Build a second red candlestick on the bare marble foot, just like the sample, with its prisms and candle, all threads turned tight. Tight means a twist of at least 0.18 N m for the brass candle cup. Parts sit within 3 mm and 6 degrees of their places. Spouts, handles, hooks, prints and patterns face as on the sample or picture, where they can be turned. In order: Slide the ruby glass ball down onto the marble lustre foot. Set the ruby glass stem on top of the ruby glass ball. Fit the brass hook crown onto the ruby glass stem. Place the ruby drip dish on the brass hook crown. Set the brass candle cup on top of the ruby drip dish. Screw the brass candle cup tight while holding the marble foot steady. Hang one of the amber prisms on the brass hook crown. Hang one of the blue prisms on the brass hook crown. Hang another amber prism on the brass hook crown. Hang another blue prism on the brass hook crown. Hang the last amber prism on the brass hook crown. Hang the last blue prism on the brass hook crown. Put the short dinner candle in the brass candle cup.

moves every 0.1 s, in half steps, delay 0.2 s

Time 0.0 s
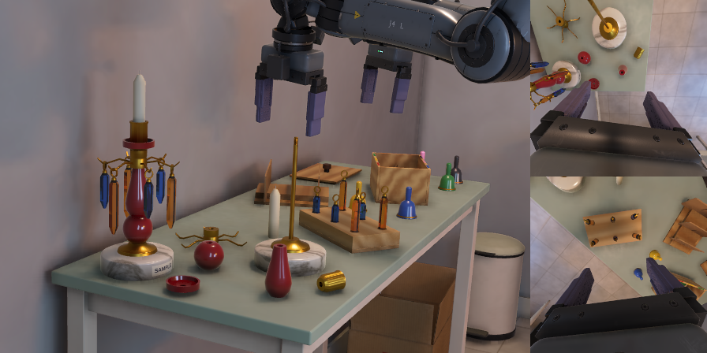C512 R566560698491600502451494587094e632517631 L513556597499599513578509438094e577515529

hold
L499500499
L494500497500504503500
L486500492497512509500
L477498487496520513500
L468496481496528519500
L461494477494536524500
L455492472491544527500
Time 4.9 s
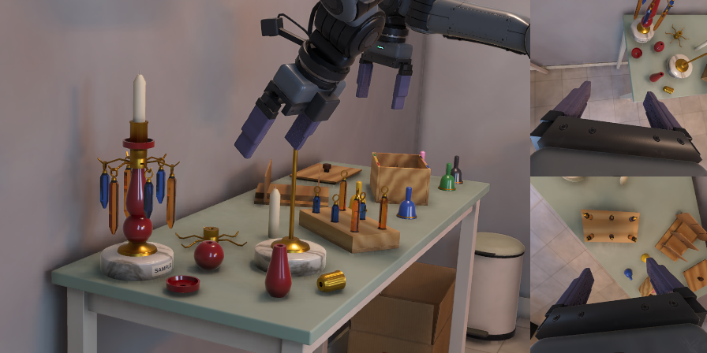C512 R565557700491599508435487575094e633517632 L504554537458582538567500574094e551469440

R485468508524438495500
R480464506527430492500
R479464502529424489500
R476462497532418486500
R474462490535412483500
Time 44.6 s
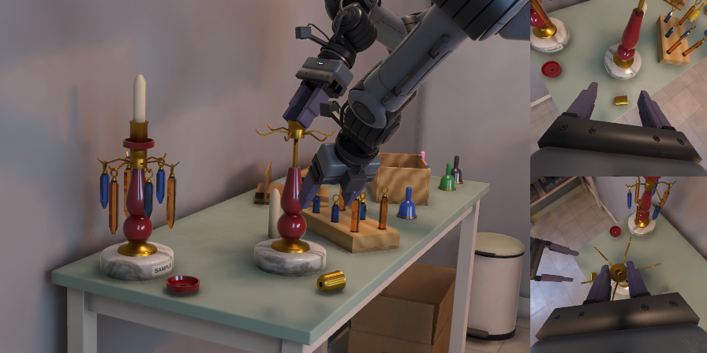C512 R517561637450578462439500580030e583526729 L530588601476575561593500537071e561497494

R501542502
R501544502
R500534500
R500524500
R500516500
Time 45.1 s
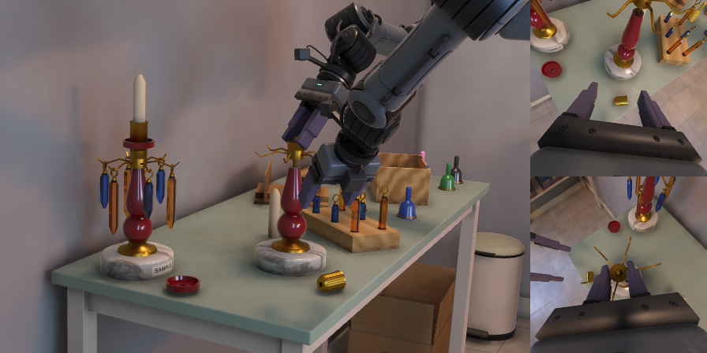C512 R518571638450578462439500579030e588530729 L530588601476575561593500537071e561497494

R500512500
R500508500
hold
hold
R501504502500500500526
hold
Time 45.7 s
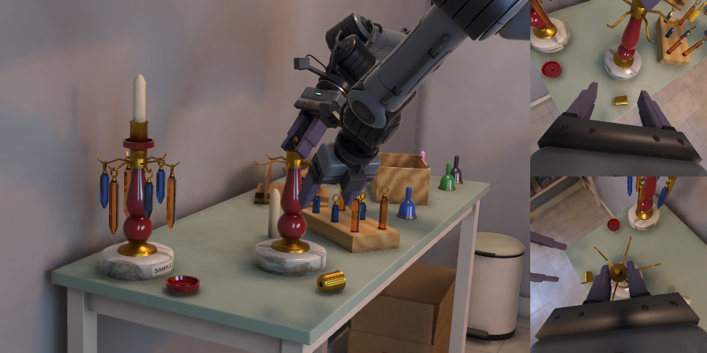C512 R517574637450578462439500579030e590531730 L530588601476575561593500537071e561497494

hold
hold
hold
hold
hold
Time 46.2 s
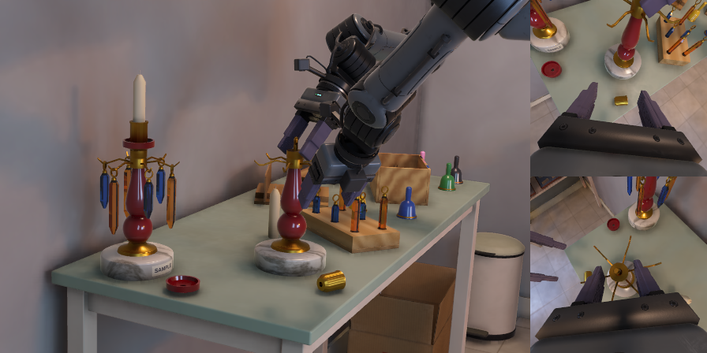C512 R517575638450578462439500579056e590532730 L530588601476575561593500537071e561497494

hold
R500498500500500500471
hold
R499500498
hold
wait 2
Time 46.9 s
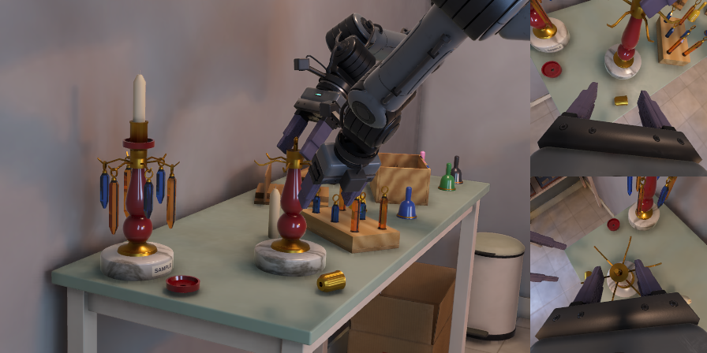C512 R517575637450578462439500579049e590532730 L530588601476575561593500537071e561497493

hold
hold
R501500502500500500495
hold
R500500500
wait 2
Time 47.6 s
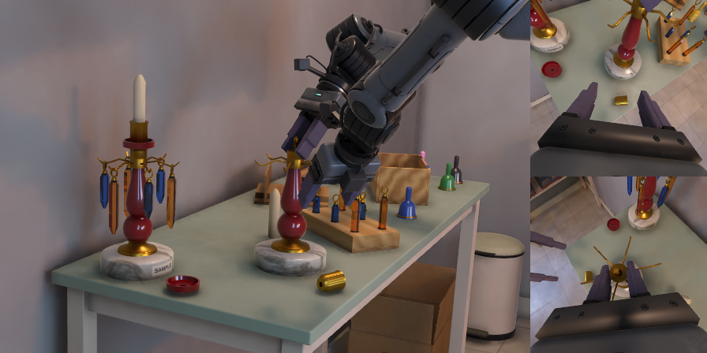C512 R517575638450578462439500579030e590532730 L530588601476575561593500537071e561497493

hold
R500500500500504500500
R500500500500508500500
R500500500500508500500
R500500500500506500500
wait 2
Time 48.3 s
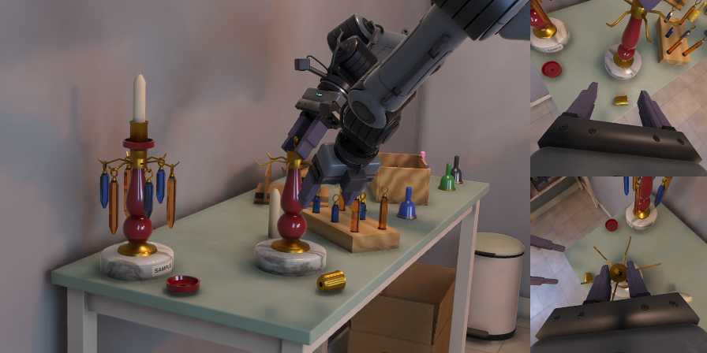C512 R517575638448578464443500582030e590532729 L530588601476575561593500537071e561497493

R500500500500500500526
hold
hold
hold
hold
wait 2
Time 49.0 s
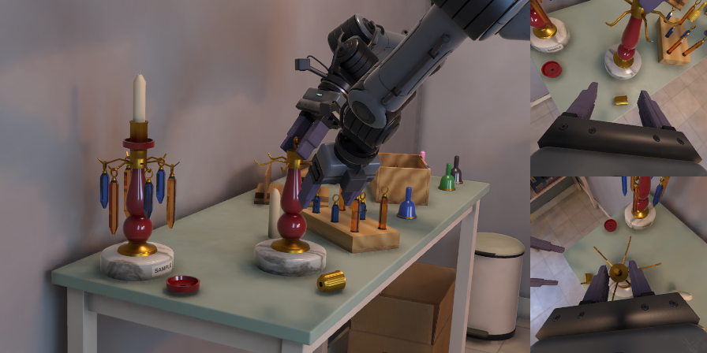C512 R517575638448578465444500583044e590532729 L530588601476575561593500537071e561497493

hold
R512482509 L484506500500494500516
R525462519500498500500 L468514498499486498500
R537448534500494500500 L452522497499478498500
R547446547500488500500 L439526494499472498500
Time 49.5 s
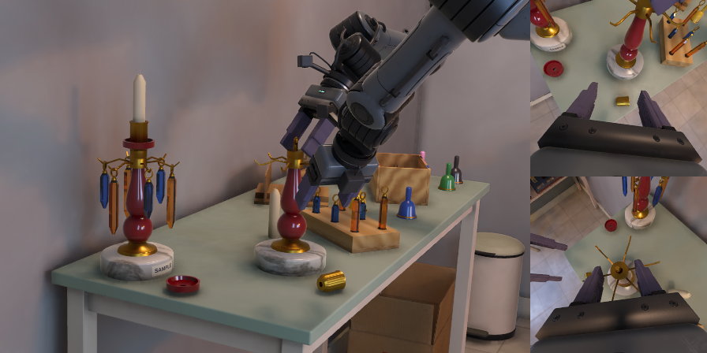C512 R519572639448578465444500583056e590532730 L528589600474575560592500540071e561498494

R547468570502482499500 L433528492498468497500
R541494587502478499500e575474576 L429528490498468497500
R533516596499476498500e593478572 L426528490497468500500
R527528596499474498500 L427528489497466500500
R525532593500476500500 L429526490498466497500
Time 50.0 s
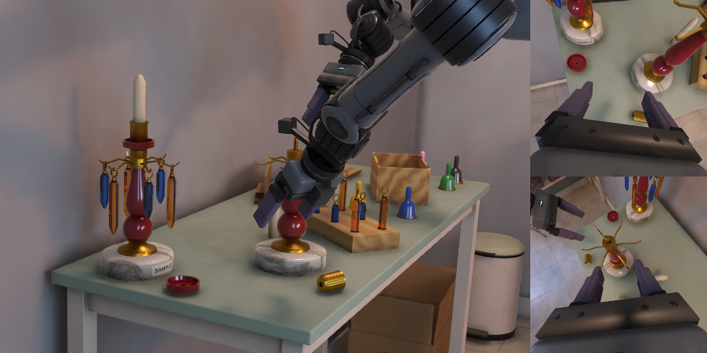C512 R531564657454578458432500573056e601525745 L510596599460577550577498563087e558505498

R523530587500478500500 L429528490498466497500
R519524572500482500500 L430532492496466498500e474532535
R515516557500486500500 L433536492496468498500
R513510539500490500500 L439536494499470498500
R509506524 L452536497499474498500
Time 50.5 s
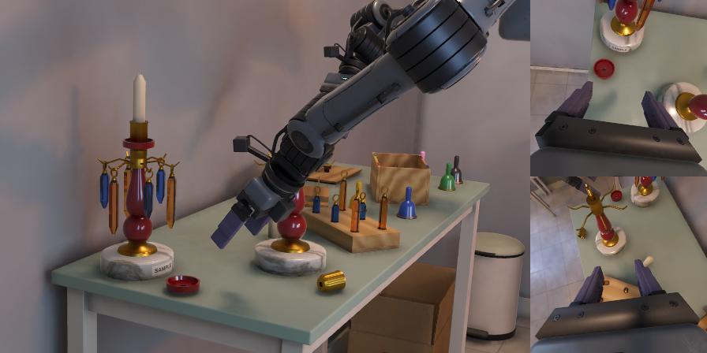C512 R537571680464578449419500558056e621517758 L490605596449579533553499585087e552514506

R504504512500498500500 L464534500497478500500
L471526502497482500500
L481518502499488498500
L489512499500492500500
L496506498
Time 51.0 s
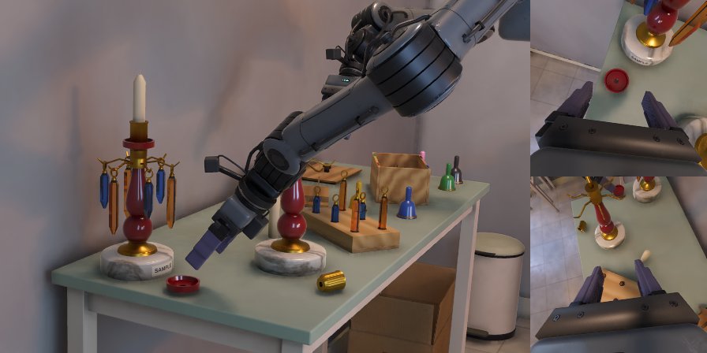C512 R539573684466578448416500555056e625514760 L479613596444580520534500594087e548523516

L500502500
hold
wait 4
L490514503
L478530507499500498500
L475534510
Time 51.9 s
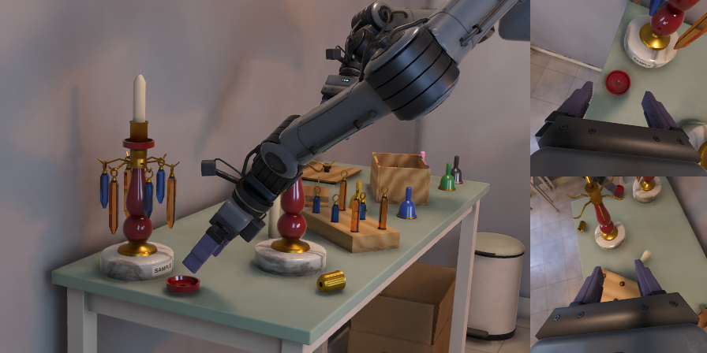C512 R538573684466578448416500555056e625514760 L478615596443580519531500595087e548525518

L476532509
L481530505
L482528506
L484522505
L490514503
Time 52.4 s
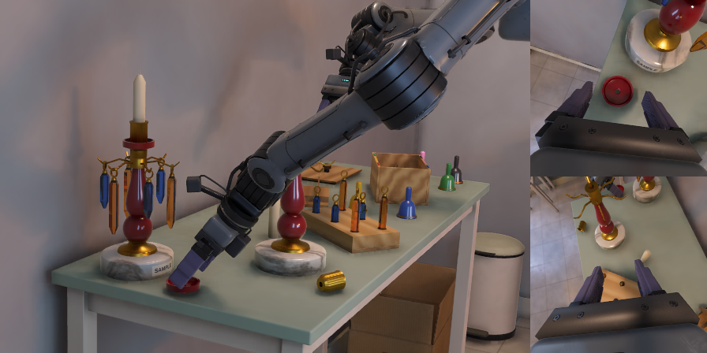C512 R538573684466578448416500555056e625514760 L472623598444581519531500595087e545529525

L496506501
hold
L499500498
hold
L500500500500500500467
L500500500
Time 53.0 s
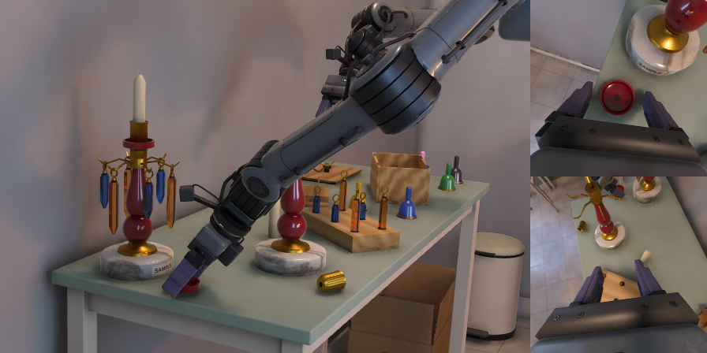C512 R538573684466578448416500555056e625514760 L469627599444581519531500595087e545531529

hold
hold
hold
hold
hold
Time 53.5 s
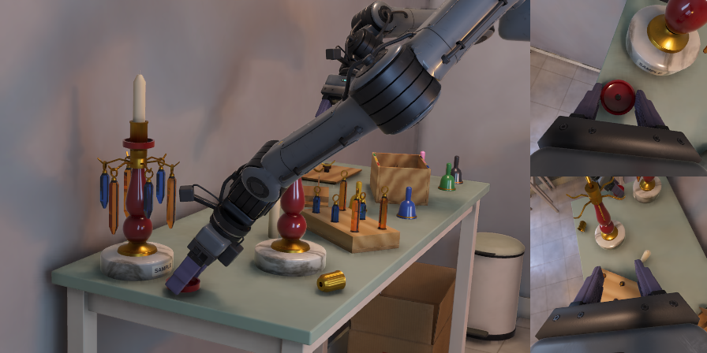C512 R538573684466578448416500555056e625514760 L469627599444581519531500595058e545531529

L500500500500500500495
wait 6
L500478500
L500456500500502500500
L504432502500508500500
L513418507500514500500
L524410511500518500500
L538410516500520500500
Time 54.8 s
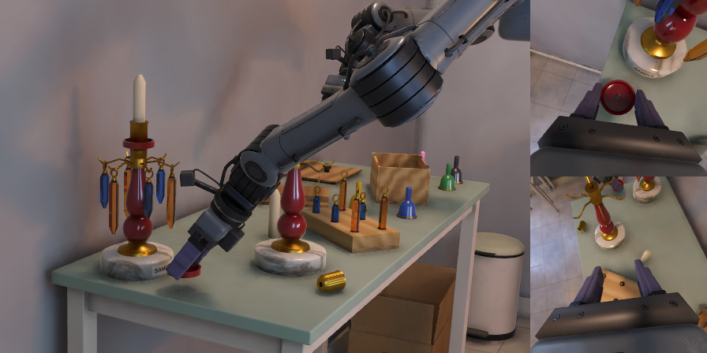C512 R538573684466578448416500555056e625514760 L469620599444581519533500594058e544527524

L549414520500522500500
L553418522499522498500
L554418523499522498500
L558418525500522500500
L560422524502522499500
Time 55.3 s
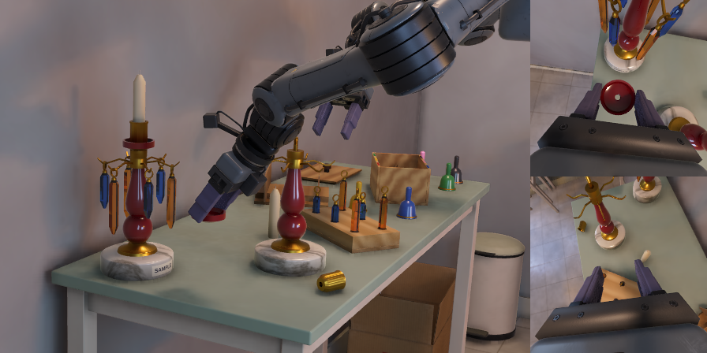C512 R539573684466578448416500555056e625514760 L481593603449581530551501586058e545516513

L560422524502522499500
L556426522499520498500
L549432520499518498500
L539444517500516500500
L530456512500512500500
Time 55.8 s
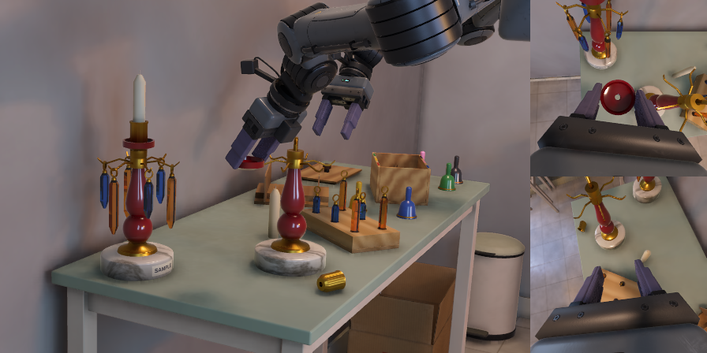C512 R538573684466578448416500555056e625514760 L497572609456581539567501574058e545507508

L520470510502508499500
L512480506500506500500
L505490503
hold
hold
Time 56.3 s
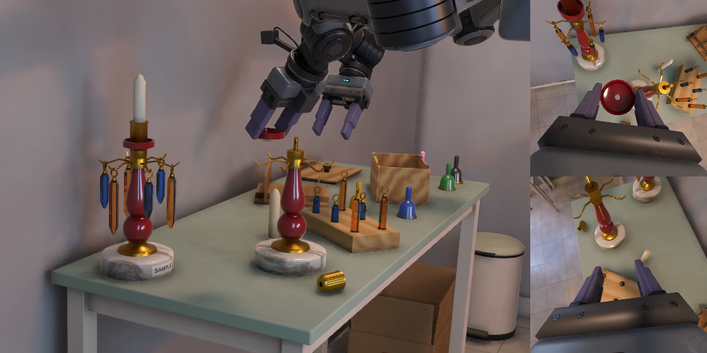C512 R538573684466578448416500555056e625514760 L504561612460581544574501567058e544503508

L500500500
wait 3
L509500518
L518500536
L523500548502500499500
L524500550
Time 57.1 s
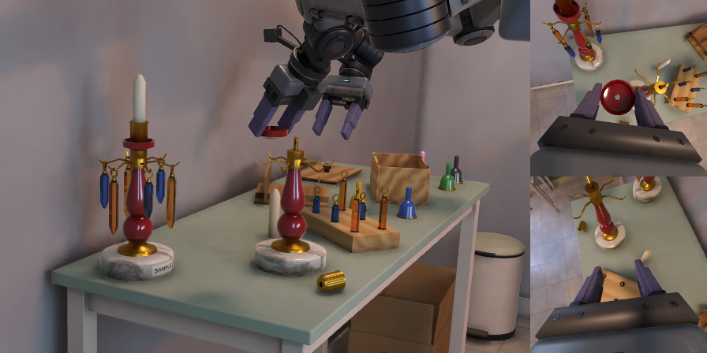C512 R538573684466578448416500555056e625514760 L506560615460581544575501566058e542504509

L524502550
L525500551e466516557
L525500551
L524500550
L522502547499500498500
